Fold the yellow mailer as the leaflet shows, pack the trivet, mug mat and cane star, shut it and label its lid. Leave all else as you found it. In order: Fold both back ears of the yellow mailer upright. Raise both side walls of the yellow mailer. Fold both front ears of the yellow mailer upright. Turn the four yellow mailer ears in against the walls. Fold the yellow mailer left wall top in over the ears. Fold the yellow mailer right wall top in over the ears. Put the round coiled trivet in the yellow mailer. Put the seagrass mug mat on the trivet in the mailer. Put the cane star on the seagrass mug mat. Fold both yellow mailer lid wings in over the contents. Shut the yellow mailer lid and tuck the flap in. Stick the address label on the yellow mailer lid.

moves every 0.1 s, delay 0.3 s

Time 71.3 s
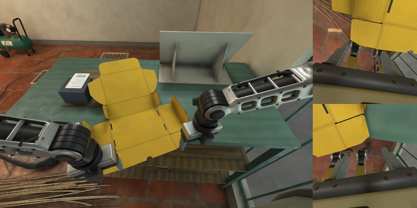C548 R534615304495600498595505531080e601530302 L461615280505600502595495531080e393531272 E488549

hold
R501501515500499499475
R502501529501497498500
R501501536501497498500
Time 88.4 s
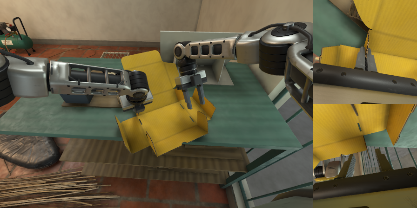C548 R540599339525581447591500542050e569528316 L479610341485593534591500542002e429530292 E488549

R487502529515500507500
R486502530516500507500
R487504528516500507500
R489507525516500507500e505498499
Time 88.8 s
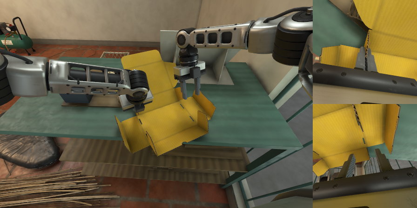C548 R535597351515594468591500542050e571524316 L479610341485593534591500542002e429530292 E488549

R492519519512500506500e502504500
R494530513507500504500
R497534505503500502500
R499529500
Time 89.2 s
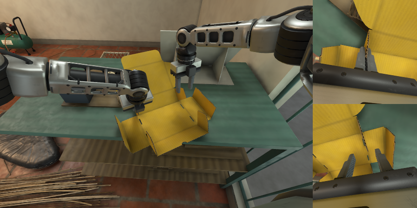C548 R530601361505599489591500542050e572525316 L479610341485593534591500542002e429530292 E488549

R501517499
hold
hold
R500500500500500500460
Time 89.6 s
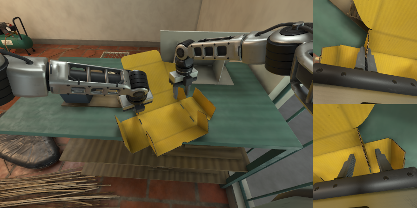C548 R529613362504600491591501542050e570531316 L479610341485593534591500542002e429530292 E488549

R500500500500500500460
R500500500500500500460
R500500500500500500486
hold
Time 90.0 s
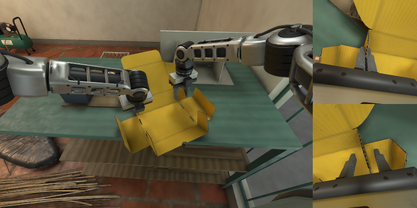C548 R529613362504600491591500542014e570531316 L479610341485593534591500542002e429530292 E488549

hold
L500500500500500500540
L500500500500500500540
L500500500500500500530
hold
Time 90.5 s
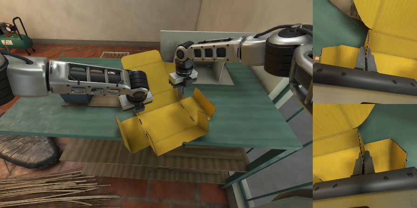C548 R529613362503600491591501542002e570531316 L479610341485593534591500542005e429530292 E488549

hold
hold
L500491499
L501471497
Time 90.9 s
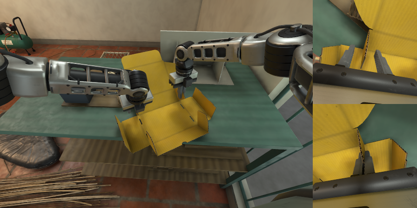C548 R529613362503600491591501542002e570531316 L479610341485593534591500542050e429530292 E488549

L504459491502500501500e495474499
L510461480504500502500e498474499
R501501499503500501500 L514473470507500503500e504479500
R502502498509500503500 L517487463509499504500e513486502
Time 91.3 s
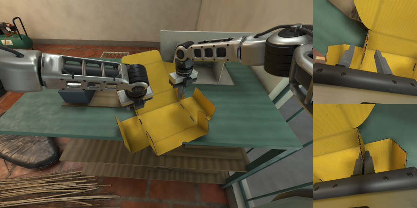C548 R529613362504600491591501542002e570531316 L480600339484592535591500542050e427524292 E488549

R503502496513500505500 L519495459510499505500
R503502495514500506500 L521498457511500506500
R503502495513500507500 L520499458511500506500
R502502495513499507500 L520499457511499505500
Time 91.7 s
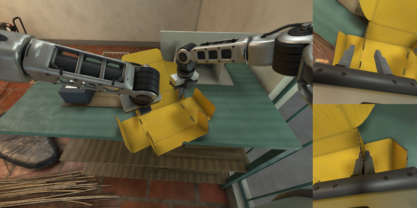C548 R530614361499600502591500542002e578529314 L487593324479586546591499542050e432518292 E488549

R502503495514499507500e522495490 L519504459511499505500e545508502
R502503495515500507500 L517515462511500505500e549516499
R502503496514500506500 L513519471509500504500e542520497
R501503496514500506500 L507511486
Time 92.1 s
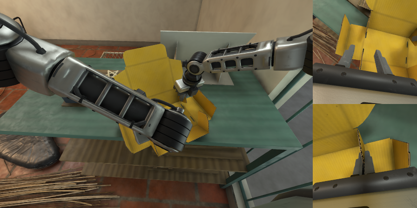C548 R531614359489597522591501542002e589527309 L495593306472575560590500543050e448520294 E488549

R501503497511500505500
R500502498506500503500
R500500500 L500500500
hold
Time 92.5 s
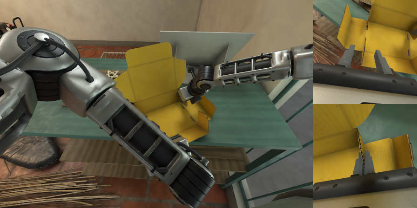C548 R532616357481590540591501542002e596529305 L498598299470569566590499543050e459525293 E488549

hold
hold
hold
R501500501
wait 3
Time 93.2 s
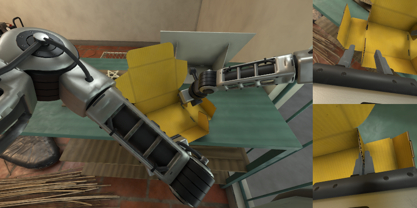C548 R532616357480589542591501542002e597529305 L498598299470570565591499543050e459525293 E488549

L500516502503500502500e503519499
L500531504505500503500e503539497
L501531503505500502500e503540495
L501521501504500501460e501529495
L500511500502500501460e499516497
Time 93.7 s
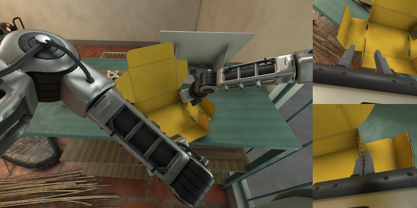C548 R532616357480589542591501542002e597529305 L498602299468567567590500543050e460533293 E488549

L500504500500500500460
hold
hold
L500500500500501500500
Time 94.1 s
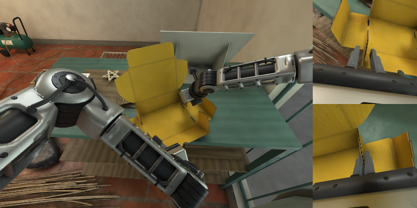C548 R532616357480589542591501542002e597529305 L498610300467564570590500543009e460541291 E488549

L500499500499501499500
L498498503492501496500
L497497507484500493500
L495497509480500491500
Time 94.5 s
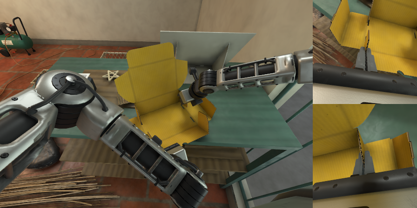C548 R532616357480589541591501542002e597529305 L498610300467564569590500543002e459541291 E488549

L495498509480501491500
L495499509481501491500
L496499510481500490500e467492499
L496500510480500490500e469496497
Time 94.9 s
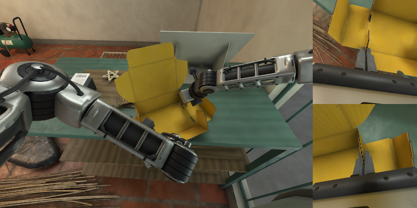C548 R532616357480589541591501542002e597529305 L497609304476583550590500543002e445537293 E488549

L495501510480500491500
L495502510480500491500
L495504509480500491500
L495504509481500491500
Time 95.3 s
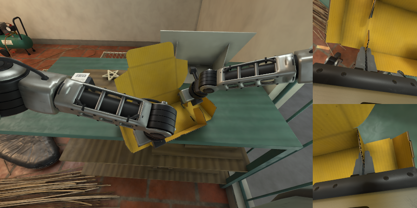C548 R532616358480589542591501542002e597529305 L495608308489596524590500543002e432536292 E488549

R500500500501499501500 L495505509481500491500
R501502499506499503500 L496506509480500491500
R501504497511500505500 L496506508482500491500
R501504496514500506500 L498504504489500494500
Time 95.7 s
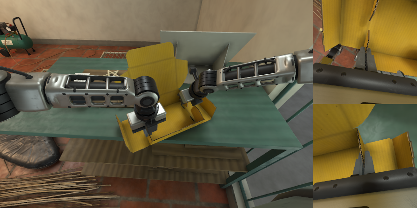C548 R532616358480588542591501542002e597529304 L493610312502600496590500543002e426540290 E488549

R501504496514500507500
R502505496514499507500
R501505497513499506500 L500500500500500499500
R500504498508499504500 L500500501
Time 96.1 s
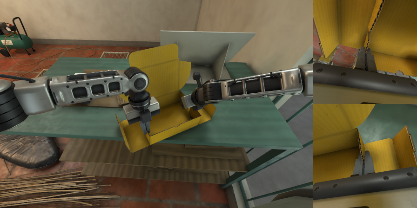C548 R532617356473577557591501542002e603537299 L492611314510597478590500543002e426544289 E488549

R500506499 L500500501500500499540
L500500501499500499540
L500500501499500499540
L500500500500500500515
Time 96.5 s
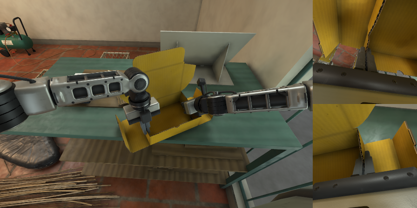C548 R533618356469571564591501542002e606541296 L492612314510597479590500543004e426544289 E488549

hold
hold
L500496501
L501478498e496487502
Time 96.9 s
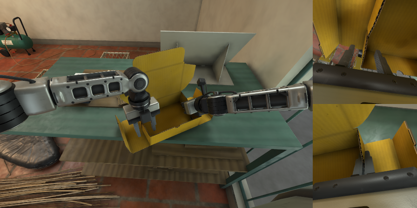C548 R533618356469570564590501543002e606541296 L492611314511597479590499543050e426544289 E488549

L500460495501500501510e493477503
L489463498505500503500e485475500
L475480502510500505500e477480495
L464496506514500507500e471487490
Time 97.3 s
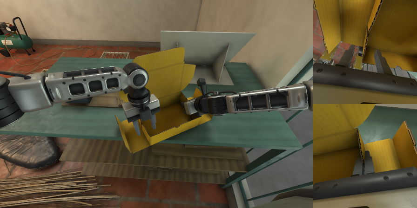C548 R533618356469570564590501543002e606541296 L492603313510597479590499543060e424539290 E488549

L459505507516500508500e471490488
L457509508517500508500e471492486
L460509509516500508500e474494486
L475506506510500505500
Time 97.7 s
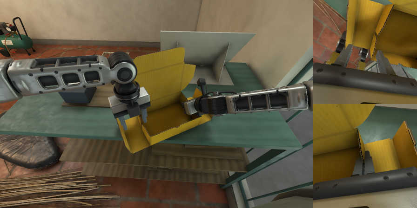C548 R533618356469570564590501543002e606541296 L478599315501600499590500543060e413532286 E488549

L491502502504500502500
hold
hold
hold
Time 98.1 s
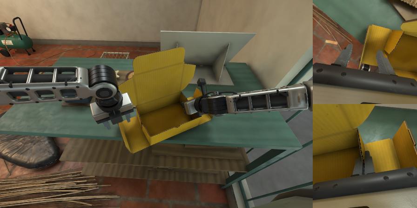C548 R533618356469570564590501543002e606541296 L467601317494599515590499543060e405531282 E488549

hold
L501501501
L501501502
hold
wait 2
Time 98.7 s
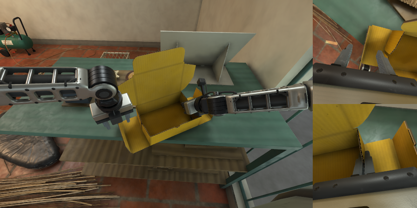C548 R533618356469570564590501543002e606541296 L467601317493599515590500543060e406531282 E488549

L500517500500501500495
L500532501
L500534501
L501526501500500500475
L503516501
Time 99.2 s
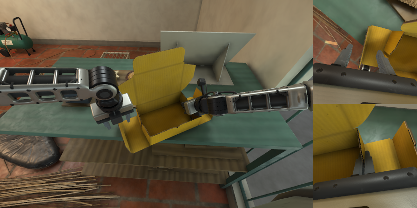C548 R533618356469570564590501543002e606541296 L467606317494599514591500542055e406535282 E488549

L504508502500501500471
hold
hold
hold
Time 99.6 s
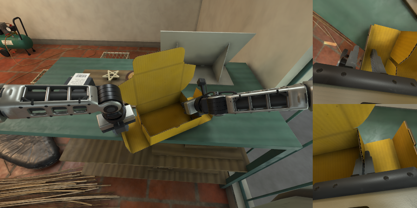C548 R533618356469570564590501543002e606541296 L468615318494599514591500542015e408539282 E488549

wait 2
L499500500499500501500
L501494501498500505500e509491507
L503486502496500510500
L507480504494500513500
